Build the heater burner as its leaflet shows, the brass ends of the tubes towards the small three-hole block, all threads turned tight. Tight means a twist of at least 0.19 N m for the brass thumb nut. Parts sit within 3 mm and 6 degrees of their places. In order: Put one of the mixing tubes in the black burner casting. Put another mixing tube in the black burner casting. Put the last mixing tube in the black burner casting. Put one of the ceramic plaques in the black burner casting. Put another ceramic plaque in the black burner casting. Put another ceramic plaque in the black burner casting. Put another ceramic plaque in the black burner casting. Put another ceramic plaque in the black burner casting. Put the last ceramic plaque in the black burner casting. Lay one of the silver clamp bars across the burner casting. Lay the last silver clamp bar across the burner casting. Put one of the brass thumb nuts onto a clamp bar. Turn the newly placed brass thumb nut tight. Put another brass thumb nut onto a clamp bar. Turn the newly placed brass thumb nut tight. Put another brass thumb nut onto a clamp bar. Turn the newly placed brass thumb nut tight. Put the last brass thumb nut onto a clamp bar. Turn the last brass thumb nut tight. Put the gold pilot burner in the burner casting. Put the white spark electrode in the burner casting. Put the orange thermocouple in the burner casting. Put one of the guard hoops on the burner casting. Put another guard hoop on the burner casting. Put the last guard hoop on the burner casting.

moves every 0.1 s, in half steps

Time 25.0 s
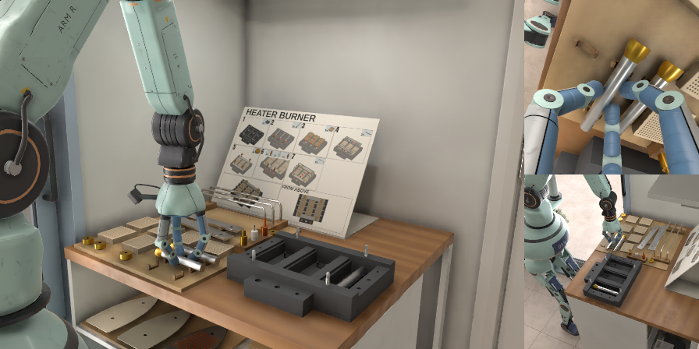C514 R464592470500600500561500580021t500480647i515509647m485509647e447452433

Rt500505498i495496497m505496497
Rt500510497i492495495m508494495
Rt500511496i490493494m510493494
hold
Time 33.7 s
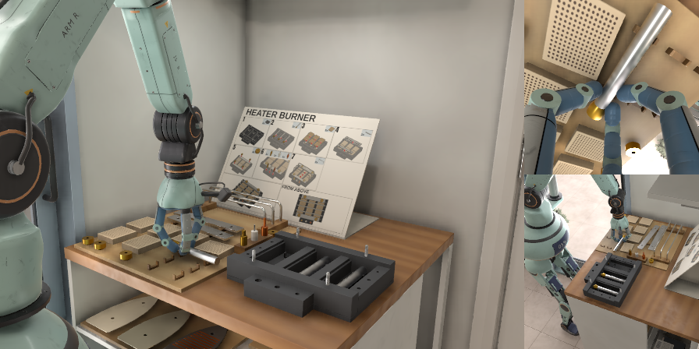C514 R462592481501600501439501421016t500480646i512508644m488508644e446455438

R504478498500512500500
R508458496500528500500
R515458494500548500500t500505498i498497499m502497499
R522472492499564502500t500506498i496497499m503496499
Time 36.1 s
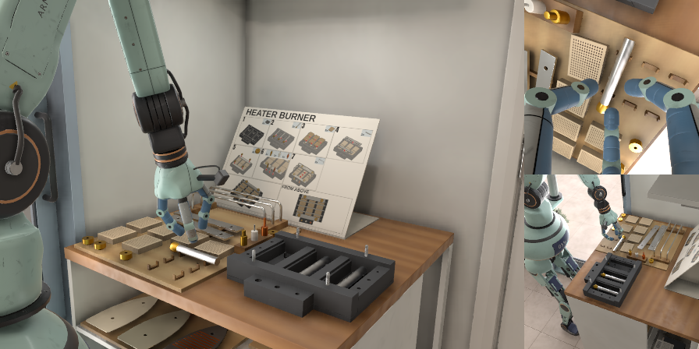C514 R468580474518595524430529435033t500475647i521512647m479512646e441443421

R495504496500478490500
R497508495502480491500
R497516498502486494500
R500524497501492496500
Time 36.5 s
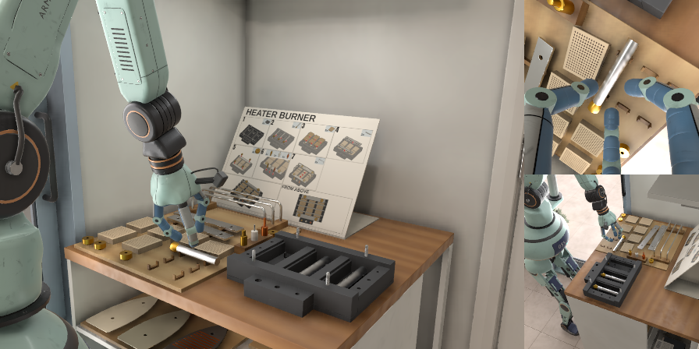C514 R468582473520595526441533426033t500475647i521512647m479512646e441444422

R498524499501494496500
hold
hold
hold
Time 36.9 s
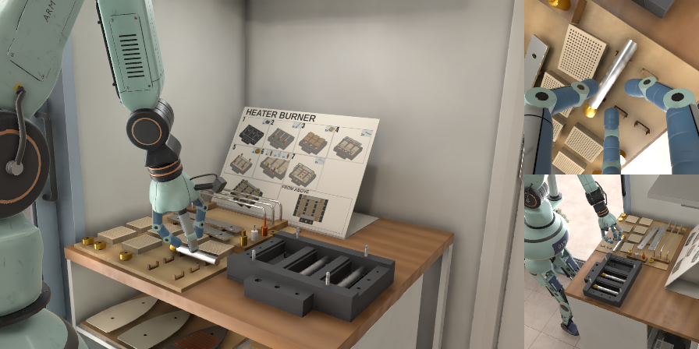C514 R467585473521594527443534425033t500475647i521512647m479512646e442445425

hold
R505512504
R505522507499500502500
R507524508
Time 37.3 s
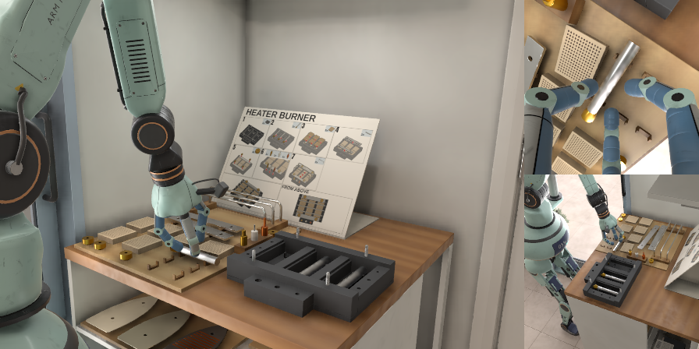C514 R468588474520594526442533425033t500475647i521512647m479512646e443447427

R505522507
R505520507
R505518507
R502512504
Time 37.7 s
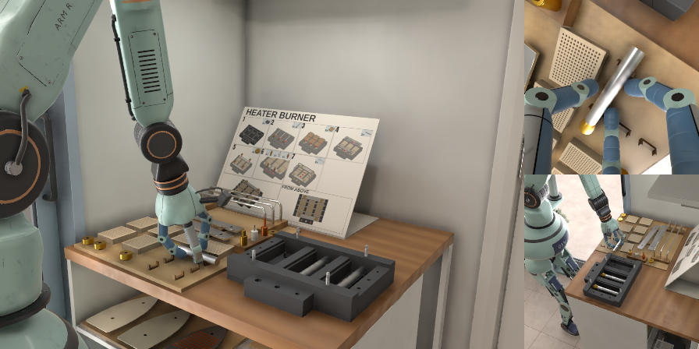C514 R469592475520594526442533425033t500475647i521512646m479512646e446450432

hold
hold
R500500500t500506500i495498500m505498500
Rt500512500i490495500m510495500
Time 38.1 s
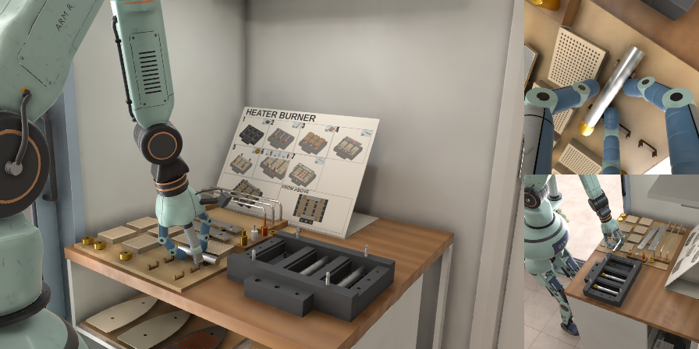C514 R469592475520594526442533425029t500478647i519511646m480511646e446451432

Rt500505500i497499500m503498500
Rt500505498i494497498m506497498
Rt500507496i491495495m508495495
Rt500509496i489493495m510493495
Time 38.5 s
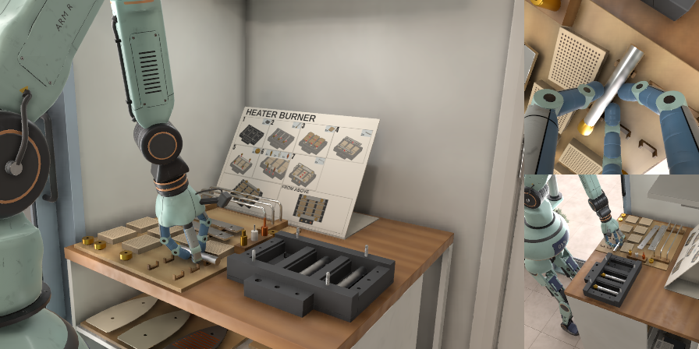C514 R469592475520594526442533425015t500482646i511508645m488509645e446451432

Rm508494496
Rt500509496
hold
hold
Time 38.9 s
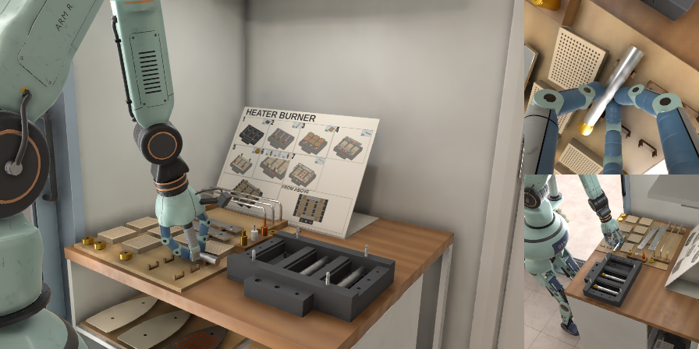C514 R469592475520594526442533425011t500482646i508508644m491508644e446451432

R500484497500504503500
R499466494500508503500
R499460494502510501500
R501466496503518505500
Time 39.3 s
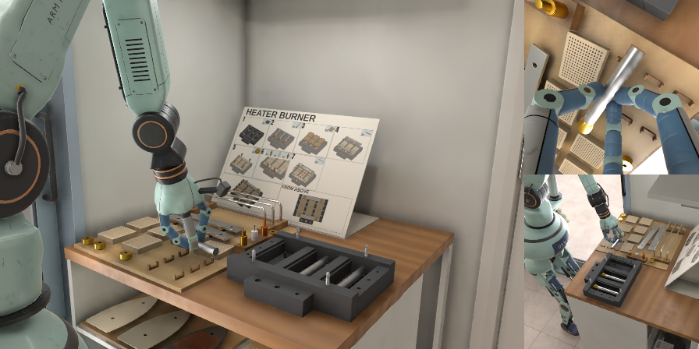C514 R469585474520594526437533430011t500482646i508508644m492508643e443447427

R507476498503526510500
R511482499504532511500e498492483
R515482504504534511500
R512486494506550515500
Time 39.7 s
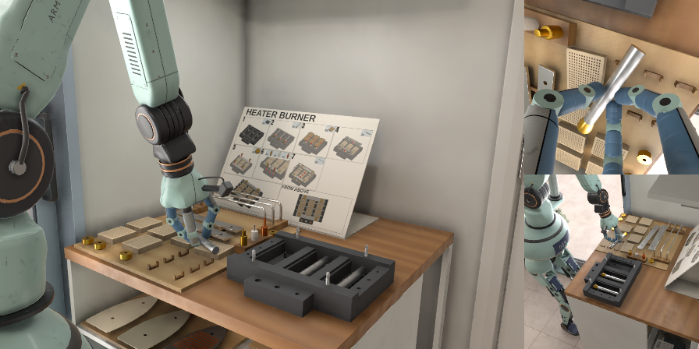C514 R471582474519595524420529447011t500482646i507508644m492508643e443445424

R519474495511566519500
R527494501508574522500
R529502505508574522500
R524500499508572519500
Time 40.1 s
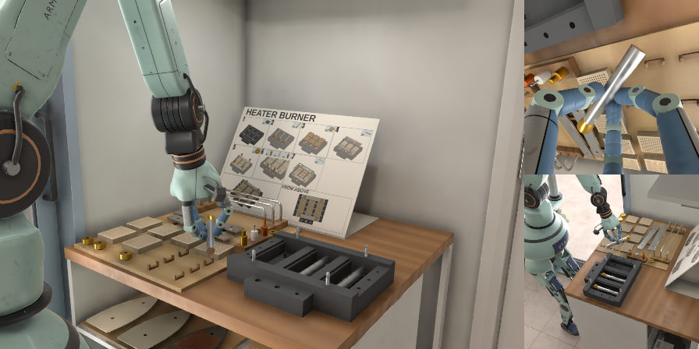C514 R477581473516596521402517498011t500482646i507508644m492508643e444444422

R524496496508572519500
R524496499506574518500
R527498501506574518500
R526498500506572518500
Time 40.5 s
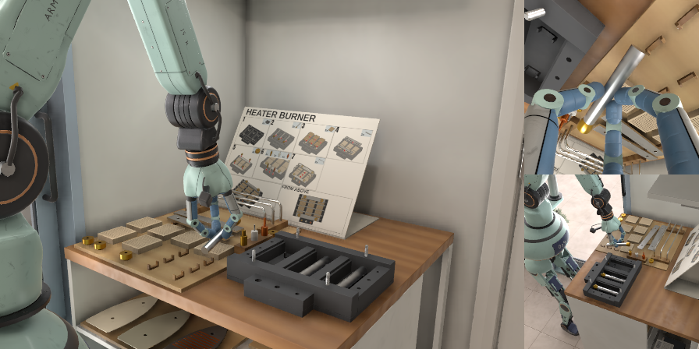C514 R482580473514597518415503552011t500482646i507508644m492508643e447445422

R525498497505574517500
R524496499504572514500
R524496499504572514500
R526498500504574514500
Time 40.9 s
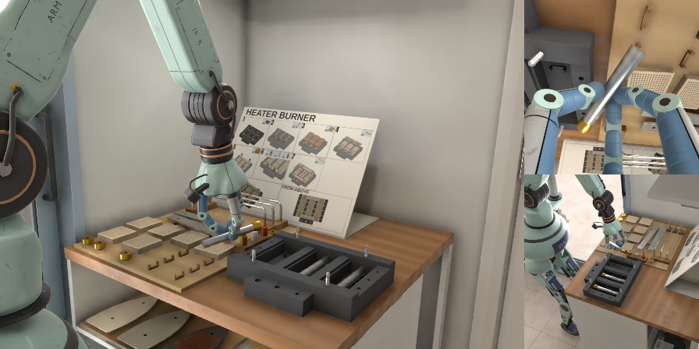C514 R487579472512598514455492589011t500482646i507508644m492508643e449446423

R524498499504574514500
R526498500504574514500
R524498499503574512500
R526498500503574512500
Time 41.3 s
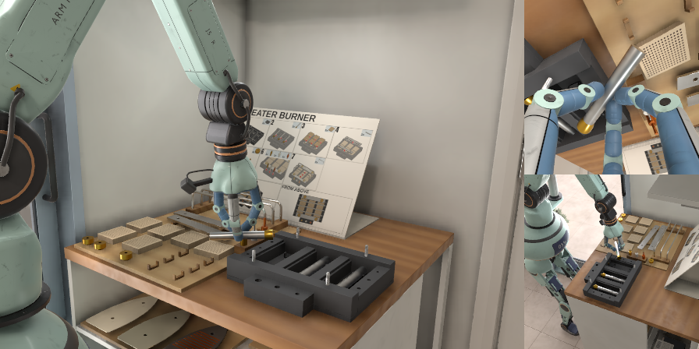C514 R492579472509599511511488599011t500482646i507508644m492508643e452448423

R526498500504574511500
R524498499501574511500
R524496499500574510500
R526496500501574508500
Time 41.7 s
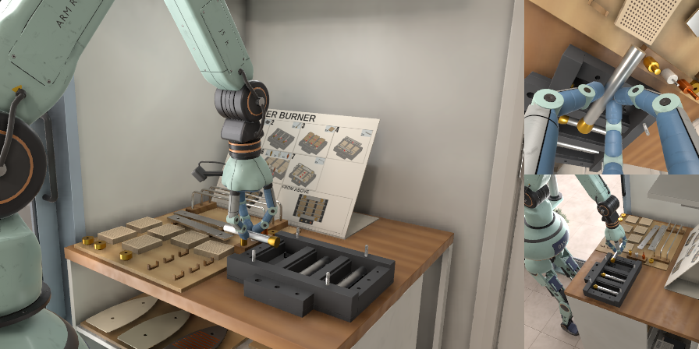C514 R498578472507599508563490577011t500482646i507508644m492508643e455450424

R526498500501574508500
R524498499501574508500
R524498499499576507500
R524498499499576507500
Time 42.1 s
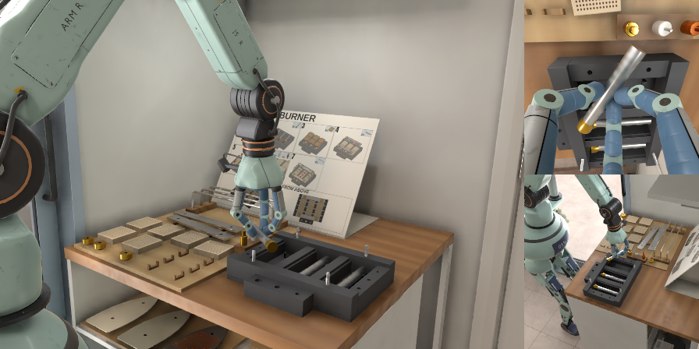C514 R503578471504600505595494531011t500482646i507508644m492508643e458452425

R526498500499574507500
R526498500498574506500
R527498498498576506500
R524500499498574506500
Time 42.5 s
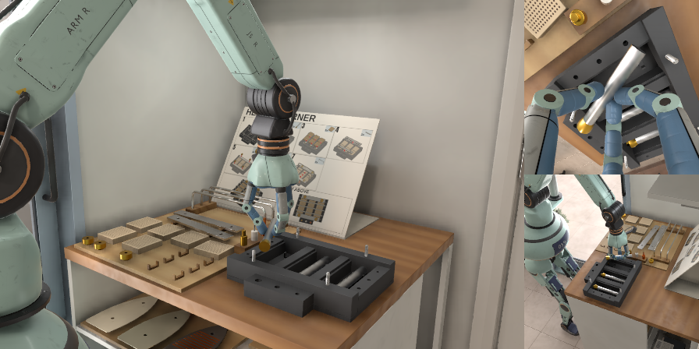C514 R509578471501600502597499476011t500482646i507508644m492508643e462454426

R521504499498568503500
R518516499496556502500
R513528500499540502500
R507522501500524500500
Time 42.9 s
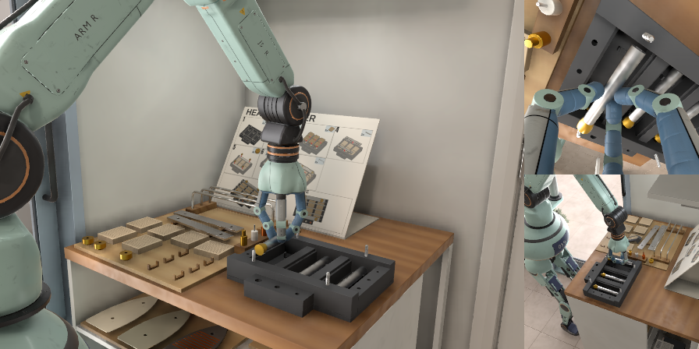C514 R512582471500600500581500442011t500482646i507508644m492508643e466458428

R503510500
hold
hold
R500514500499498502500
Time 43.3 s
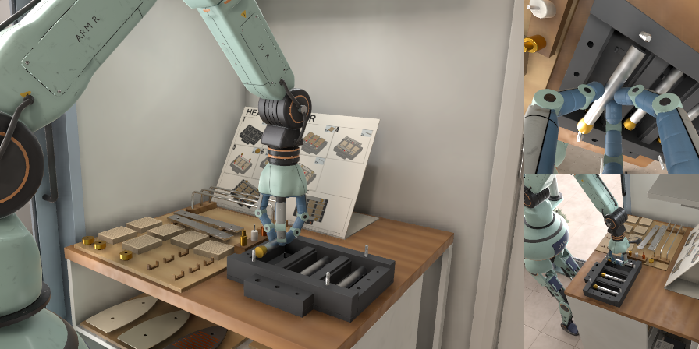C514 R512582471500600500580500440011t500482646i507508644m492508643e466458429

R500530500498496503500
R500538500
R500534500t500506497i498496498m502496498
R500520500t500502499i499499499m501499499
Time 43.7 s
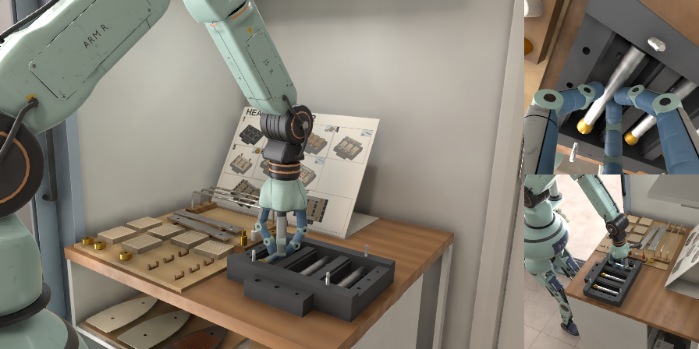C514 R512590471499600499581501442011t500482646i507508644m492508643e469462432

Rt500499500i501501500m499501500
Rt500497500i503502500m497502500
Rt500495500i505502500m495503500
Ri509503502m492503502
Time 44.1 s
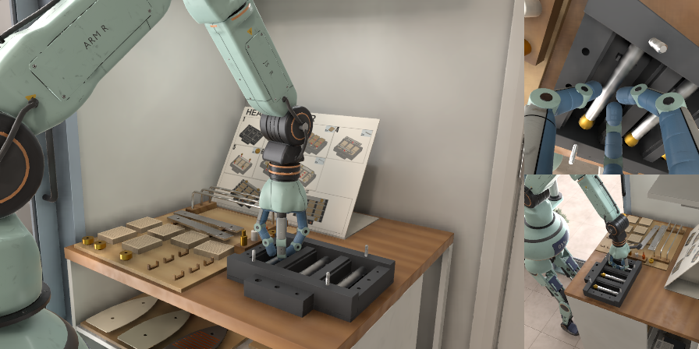C514 R512590471499600499581501442017t500479646i510510644m489510643e469463432

Ri509502502m493502502
Rt500497501
Rm497501501
Ri502501501m497501502
Rt500496502i501502501
Ri501502501
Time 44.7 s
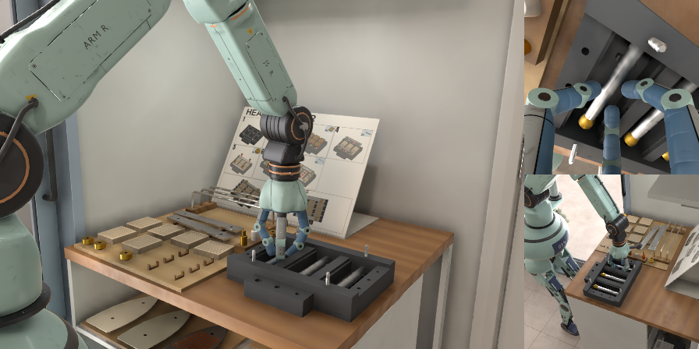C514 R512590471499600499581501442026t500479646i518511646m482510646e469463432

Rm498502501
R499498502t500495502
R496476502497498500500m499502500
R489452504500494500500t500489501i506505500m494505500
R467442510500482500500t500480500i516509500m485509500
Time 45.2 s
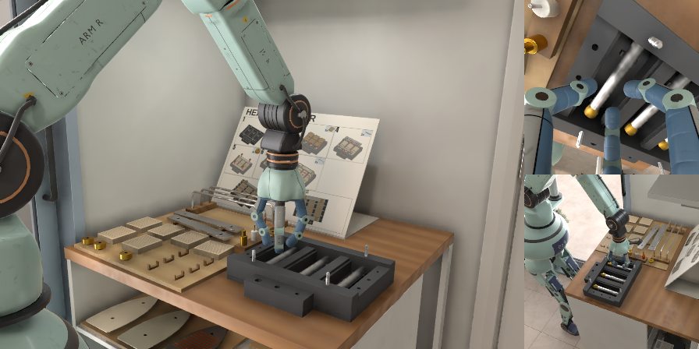C514 R510583471499600499583500445036t500471648i521514646m479514646e467460430

R445444515500466500500i518509500m483509500
R426462523500454500500t500489499
R413484526502446501500
R404498528502442501500i503501500m497501500
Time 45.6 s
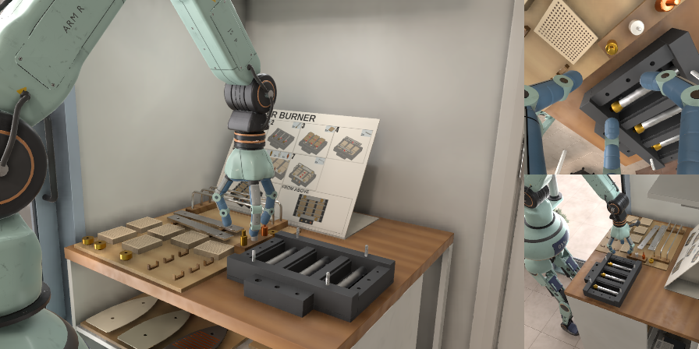C514 R493576476500600499598500478069t500457647i536521646m464521646e457453428

R402504527499442502500
R402506527499440502500m499500500
R404508528502440501500
R404506528502442501500
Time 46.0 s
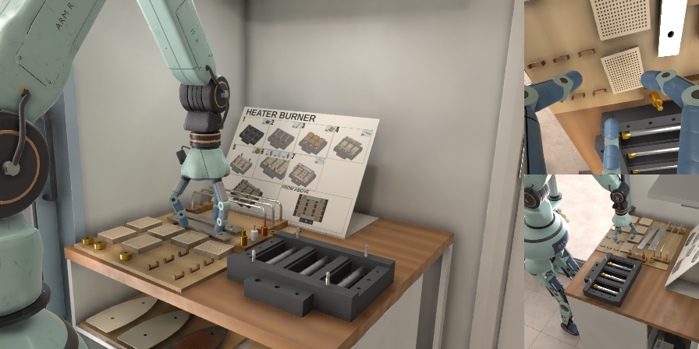C514 R472578483500600499597500523070t500457647i537521646m463521646e448450431

R404506528502442501500
R405508527500442503500
R405508527500442503500
R410512526502446501500
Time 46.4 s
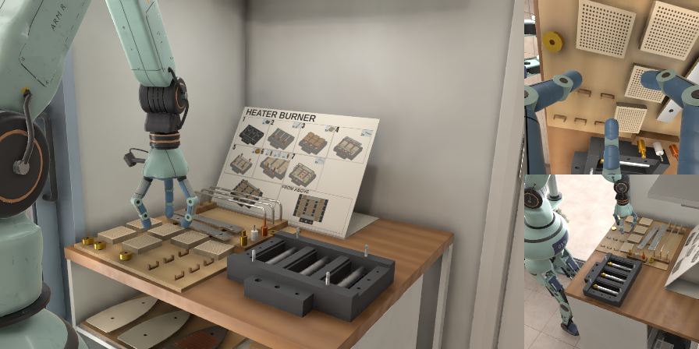C514 R451579489500600499578500562070t500457647i537521646m463521646e439450434

R417518524502450501500
R441524517502464501500
R463528511502476501500
R483520505
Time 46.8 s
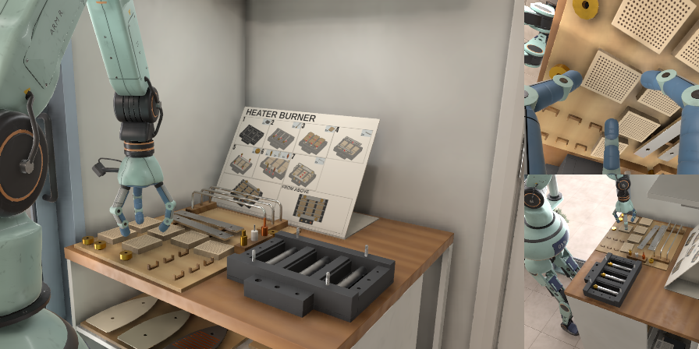C514 R440585492500600500561500580070t500457647i537521646m463521646e434452439

hold
hold
R500500500
R500502500
R498516499
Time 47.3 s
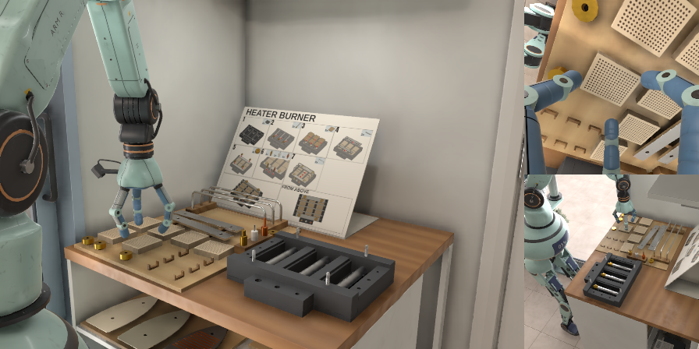C514 R440585492500600500561500579070t500457647i537521646m463521646e434453440

R498530499
R498534499
R500532500
R500520500
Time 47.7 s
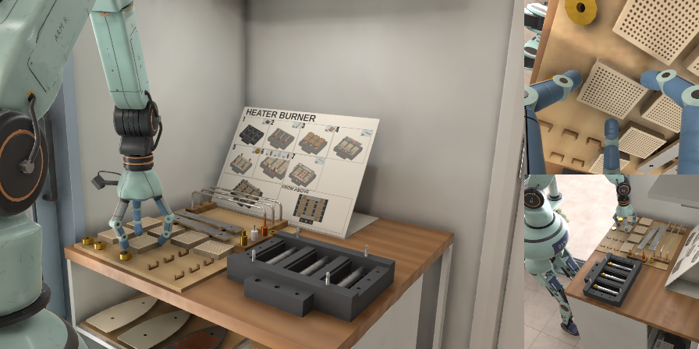C514 R439592492500600500561500579070t500457647i537521646m463521646e435457444

R500506500
hold
Rt500505500i496498500m504498500
hold
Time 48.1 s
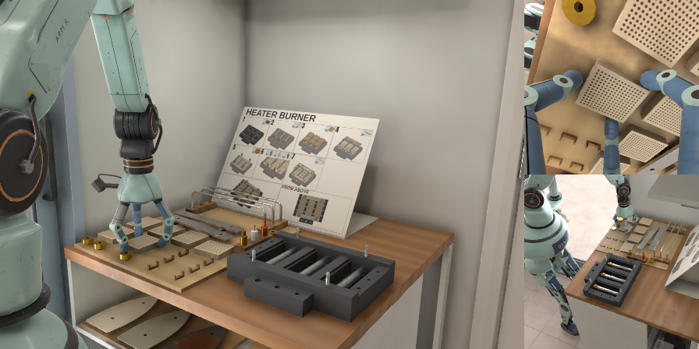C514 R439592492500600500561500579069t500458647i537521646m463521646e435457445

Rt500505500i496498500m504498500
Rt500501500i496498500m504498500
Rt500503499m504498499
Rt500506498i492495498m508495498
Rt500510498i488493497m512493497
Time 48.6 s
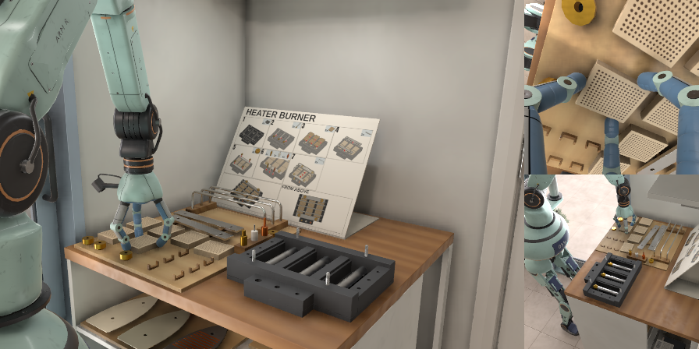C514 R439592492500600500561500579061t500462646i534519647m466519646e435457445

Rt500509498
Ri489495497m511495497
Rt500505499i489497497m512496497
Ri488497497
R501496498
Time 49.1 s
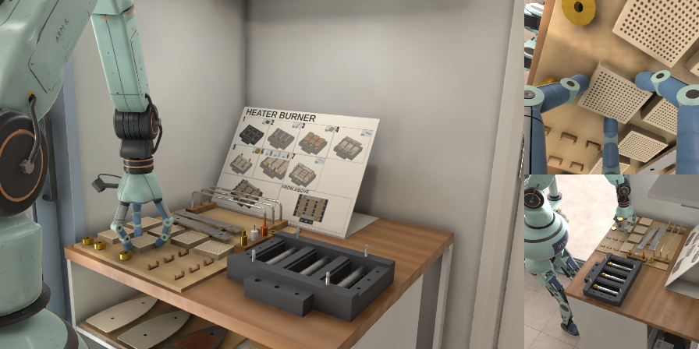C514 R439592492500600500561500579057t500465646i533518646m467518646e435457445

R504474498
R511450496
R531438489
R555440479
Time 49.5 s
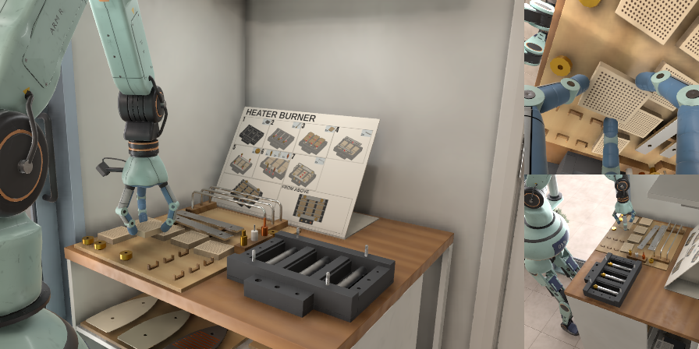C514 R444582490500600500561500579057t500465646i533518646m467518646e435452438

R575458473t500504499i488498497m513497497
R589478468
R596490466
R597496465498498499500i487498497m512497497
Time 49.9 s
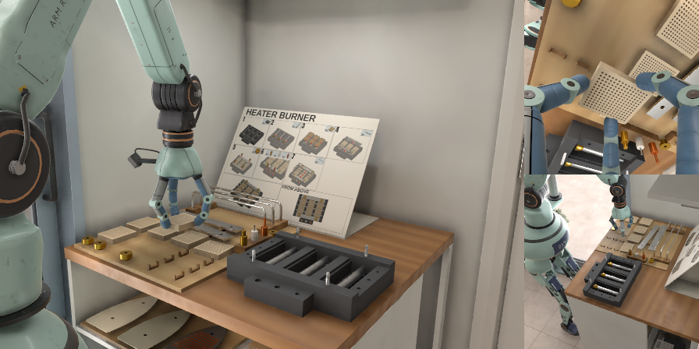C514 R464577483499600500561500579057t500465646i533518646m467518646e442448430

R597500465
R597500465
R597500465t500503499m513497497
R599500466
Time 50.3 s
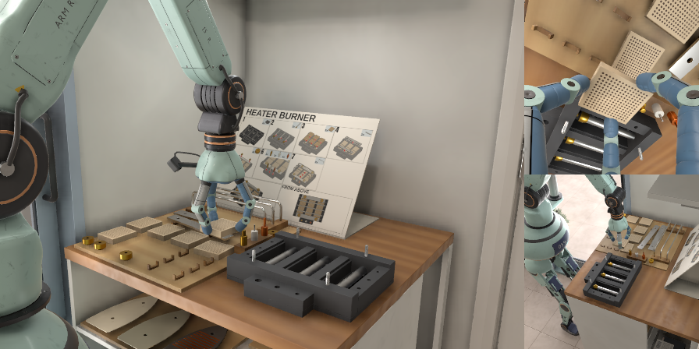C514 R485577475499600500560500580057t500466646i533519646m467518646e451449427

R599498466m513498497
R600498464
R597500465
R597500465t500502500
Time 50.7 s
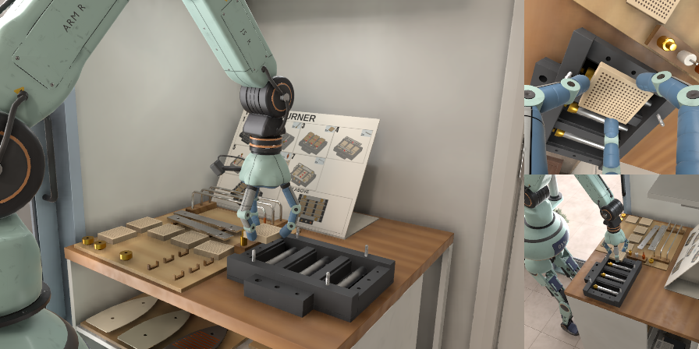C514 R506577467499600500560500580057t500466645i533519646m467519646e460452425

R597500465
R598500463i487498497
R597500465
R597500465m513498497
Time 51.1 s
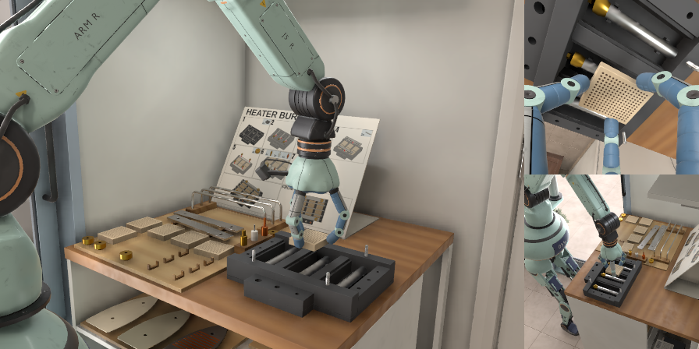C514 R527577459499600500560501580058t500465646i533519646m467519646e470458423

R593504466
R582510471500498497500
R561520477
R540526485t500501499i487499497
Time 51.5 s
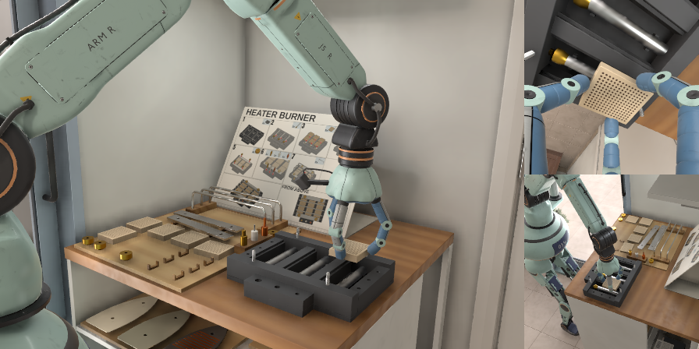C514 R543580453500600500559500580058t500466646i533519646m467519646e480465421

R519520495
R506506499t500501500
hold
R498500499
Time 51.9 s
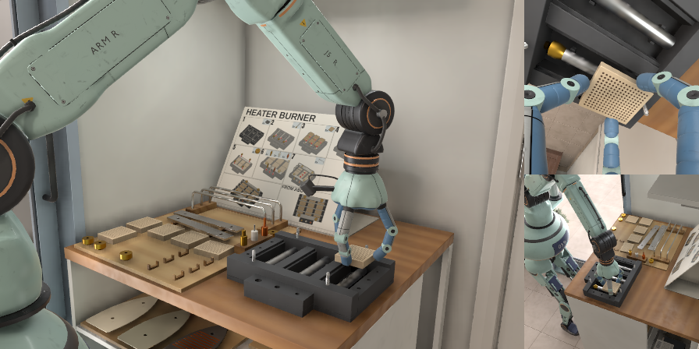C514 R545581453501600500559500580058t500465646i533519646m467519646e482467421

hold
R498506499
R498512499503500500500
R498516499503498500500m513499497
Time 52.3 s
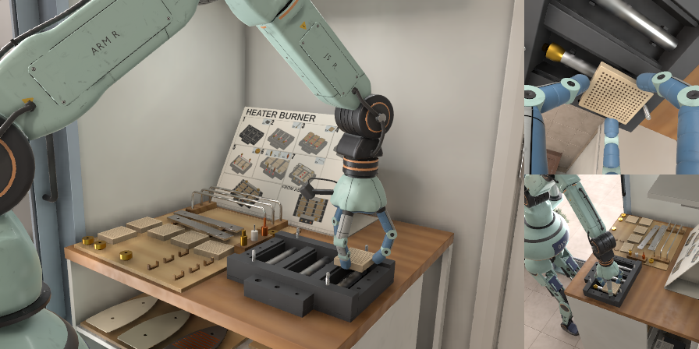C514 R544583452501600501559499581058t500465646i533519646m467519646e482467421

R498516499503498500500
R500516500
R502512501501500498500
R502508504
